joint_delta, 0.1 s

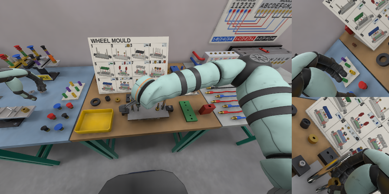R joints 100 43 -79 123 86 -101 127, 452 -3 932, 0 2 -100, 99 17 1, 11, tips 13 27 104, 20 50 105, 5 51 105. L joints 104 112 -76 132 109 -77 71, 436 332 1053, 0 0 -100, -100 0 0, 30, tips 13 -18 105, 20 -60 105, 6 -61 106. Torso joints 189. Base. Head -6 39. Camera 179 -7 1303, 64 -8 -77, -10 -99 2

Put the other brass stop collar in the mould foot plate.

R479492488498470506503489t502515495i498492497m500493497 L500500500500500500500501t500500500i500501500m500500500 B500500500 E501500
